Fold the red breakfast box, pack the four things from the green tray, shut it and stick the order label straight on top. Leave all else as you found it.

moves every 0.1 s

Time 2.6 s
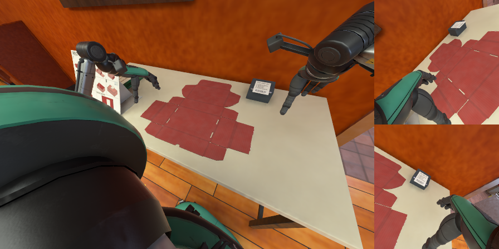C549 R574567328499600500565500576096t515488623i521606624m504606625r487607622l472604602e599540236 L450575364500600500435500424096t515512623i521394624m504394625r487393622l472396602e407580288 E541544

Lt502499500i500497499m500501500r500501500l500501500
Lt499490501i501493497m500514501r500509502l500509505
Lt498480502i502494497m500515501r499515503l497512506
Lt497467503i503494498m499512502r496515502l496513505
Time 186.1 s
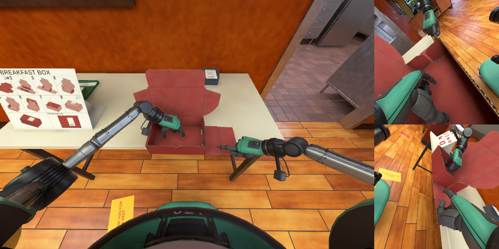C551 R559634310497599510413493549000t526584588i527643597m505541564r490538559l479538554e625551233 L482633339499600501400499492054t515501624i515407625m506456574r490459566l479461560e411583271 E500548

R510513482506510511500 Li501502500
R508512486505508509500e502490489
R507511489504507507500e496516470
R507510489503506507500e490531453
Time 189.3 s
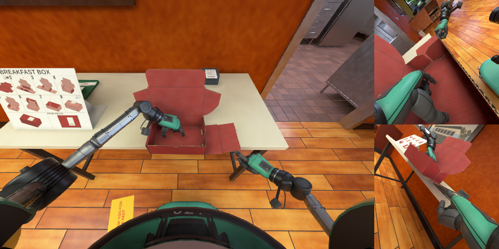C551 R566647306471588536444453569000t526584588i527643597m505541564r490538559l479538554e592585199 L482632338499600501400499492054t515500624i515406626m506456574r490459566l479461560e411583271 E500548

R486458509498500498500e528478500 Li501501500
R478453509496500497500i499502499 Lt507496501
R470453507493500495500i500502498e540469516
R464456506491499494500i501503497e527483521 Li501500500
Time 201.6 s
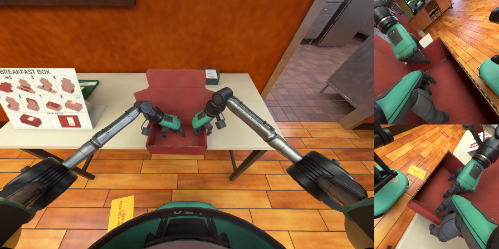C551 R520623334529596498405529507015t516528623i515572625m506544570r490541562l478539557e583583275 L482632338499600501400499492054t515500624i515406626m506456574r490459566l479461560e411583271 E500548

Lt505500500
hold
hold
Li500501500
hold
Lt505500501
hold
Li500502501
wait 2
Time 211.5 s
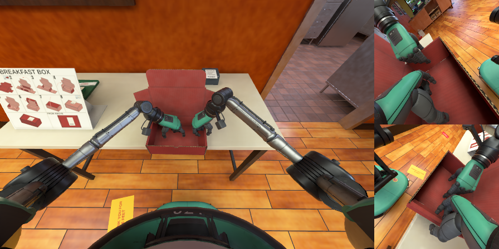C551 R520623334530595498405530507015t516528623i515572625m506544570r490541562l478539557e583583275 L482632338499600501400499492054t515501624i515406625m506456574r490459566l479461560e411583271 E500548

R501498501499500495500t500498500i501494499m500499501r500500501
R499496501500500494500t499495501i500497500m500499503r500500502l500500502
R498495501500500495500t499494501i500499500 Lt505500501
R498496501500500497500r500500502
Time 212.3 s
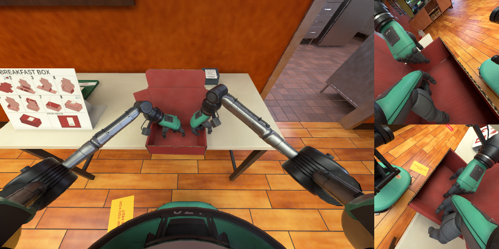C551 R519621334537593498407537506022t515522624i514575625m506543574r490540566l478539559e581581278 L482632338499600501400499492054t515501625i515407625m506456574r490459566l479461560e411583271 E500548

R500501501t500504500i500499500
hold
R501501501t500503500
R501501502499500501500t500503500
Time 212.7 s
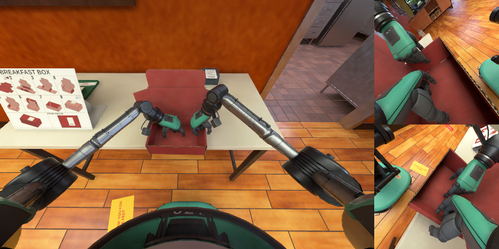C551 R520621334537593498407537506019t515526624i514576626m506543575r490540566l478539559e581581278 L482632338499600501400499492054t515501625i515406625m506456574r490459566l479461560e411583271 E500548

R501501502t500503500i501499500
R501501501t500503500 Lt505499500
R501501501t500503500 Li500499500
R501501501500500500500t500503500i500499500
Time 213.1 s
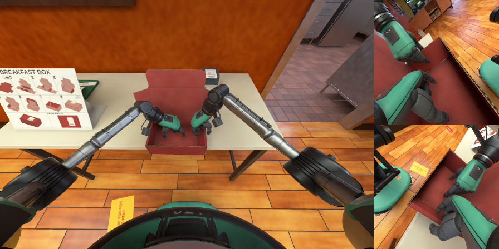C551 R520621334536593498407536506015t515530624i515577626m506543575r490540566l478539559e581581278 L482632338499600501400499492054t515501625i515406625m506456574r490459566l479461560e411583271 E500548

R502501501t500503500
Ri500499500 Lt504500500
Rt499502500 Lt505500500
Rt499502500
Rt500502500i501499499
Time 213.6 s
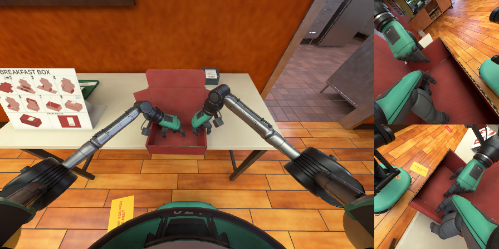C551 R520621334536593498407536506013t515533624i515578626m506543575r490540566l478539559e582581277 L482632338499600501400499492055t515501624i515406626m506456574r490459566l479461560e411583271 E500548

Rt500502500
Rt500502500i500499500
Rt500502500i500500501
Rt500502500 Lt505499500
Rt500502500
Rt500502500 Li501499499
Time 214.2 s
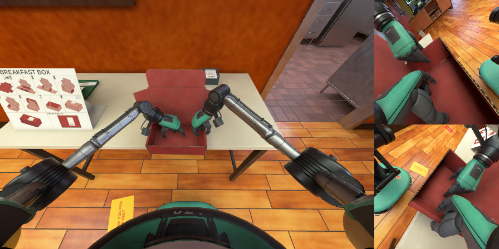C551 R520621334536593498407536506010t515536624i515580626m506543575r490540566l478539559e582581278 L482633338499600501400500492055t515501624i515406625m506456574r490459566l479461560e411583271 E500548

Rt500502500
Rt500502500
Rt500502500
Rt500502500
Rt500502500 Lt505499501i500500501
Rt500501500
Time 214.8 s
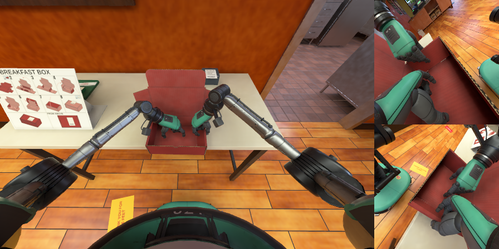C551 R520621334536593498407536506008t515539624i515580626m506543575r490540566l478539559e582581277 L482633338499600501400499492055t515501624i515405625m506456574r490459566l479461560e411583271 E500548

Rt501505498i501491499m500500499r500500499 Li500501501
Rm500500497r500501498l501500499
Rt501506498i501491499l501500498
Rt501507498i501491499m500500497r500501498
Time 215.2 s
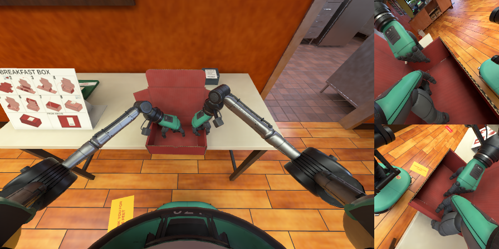C551 R521621334536593498407536506005t516540624i515577626m506543572r490541564l479539558e582581277 L482632338499600501400499492055t515501624i515406625m506456574r490459566l479461560e411583271 E500548

Rt501508497i501491498m500500498r500500498l500500498
Rt500509497i501489499m500500498r500500498
Rt501510496i501488498m500500498r500500498l500501498
Rt501511496i501487498 Lt504499501
Rt501512496i501486498m500500498
R499500501500500500500t501513495i502485497r500501499
Rt501515494i502484497l500500499
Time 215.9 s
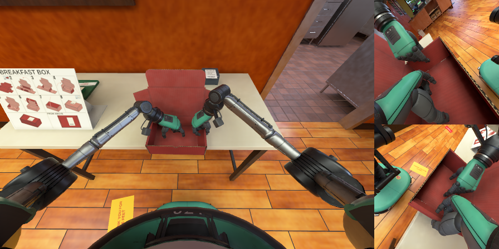C551 R520621334535593498407535506004t515541623i515576625m506543568r490541561l479540555e582581277 L482632338499600501400499492055t515501625i515406626m506456574r490459566l479461560e411583271 E500548

Rt502516494i502483497m500501499r500501499
Rt502517493i502482496r500500499
Lt504498501
Rt502519492i502480496m500500499r500500499l500500499
Rt502520491i502479495r500500499 Li499499500
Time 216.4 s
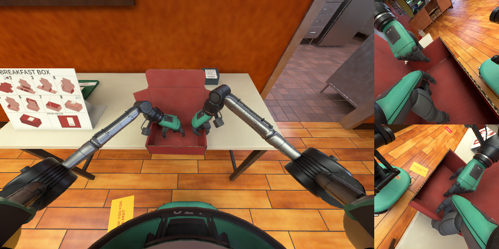C551 R520621334535594498407535506003t515542623i515575625m506544567r490542560l478540554e582581277 L482632338499600501400499492054t515501625i515406626m506456574r490459566l479461560e411583271 E500548

Rt503521491i503478495m500500499r500501498
Rt503522490i503477494m500500499
hold
Rt503523489i503475493m500500499l501501499
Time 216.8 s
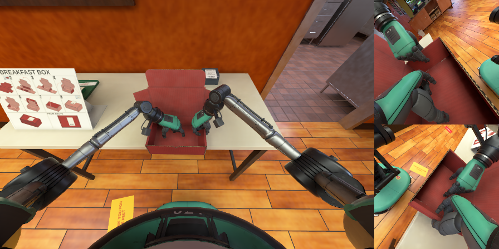C551 R520621334535594498407535506002t515542623i515574625m506544566r490542558l478540553e582581277 L482632338499600501400499492054t515501625i515406626m506456574r490459566l479461560e411583271 E500548

Rt504524488i504474493m500500499 Lt505498500i500498499
Rt504526488i504474493r499500499
Rt504526487i504473492m500500499l500500499
Rt503527486m500501499
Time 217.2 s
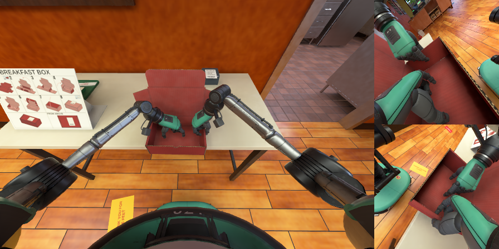C551 R521622334536593498407536507000t516544623i515570625m506544565r490542557l478541552e582581277 L482633338499600501400499492055t515501624i515406625m506456574r490459566l479461560e410583271 E500548

Rt503527485i503474491m500501498r500501499
Rt504530485i504474491r500501499
Rt504530484i503478492l500501499 Li500499500
R497500502r500500499
Ri503478492
hold
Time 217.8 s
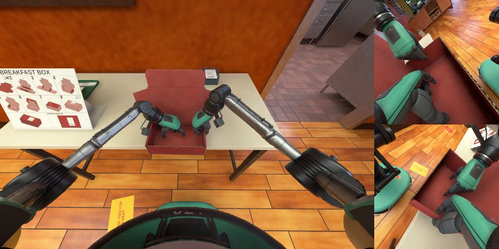C551 R521621334535593498407536506000t515546623i515566624m506545563r490543556l478542551e582581277 L482633338499600501400499492055t515501624i515406625m506456574r490459566l479461560e410583271 E500548

hold
R497501501500500506500t504525487i504481493 Li501499500
R498502501500500513500t503519491i503487496 Lt505497500
R499503501501500515500t502515494i501492498
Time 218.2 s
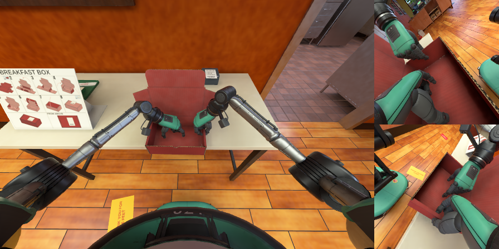C551 R521622334525597498403525507000t516545623i517565624m506545563r490543556l478542551e584582275 L482633338499600501400499492055t515501624i515406625m506456574r490459566l479461560e410583271 E500548

R499505501501500514500t501512495i500496499
R498508501500500510500t501510497i500498500 Li500499501
R498511501500500507500t501509497i500500501
R498514501500500505500t501509497i500501500 Lt505497501
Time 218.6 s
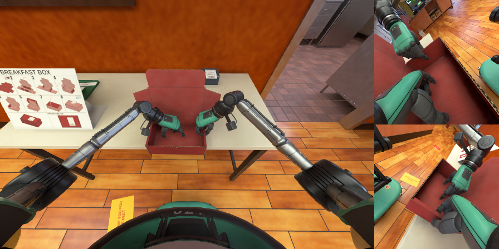C551 R521623335511599501401511507000t516542624i516565624m506546561r490543556l478542551e587584271 L482633339499600501400500492054t515500624i515405626m506456574r490459566l479461560e411583271 E500548

R499515501499500504500t501509497i500500499
R500515500t500509497i500500499m500499502 Li501500500
Ri500501500
Rt501510497
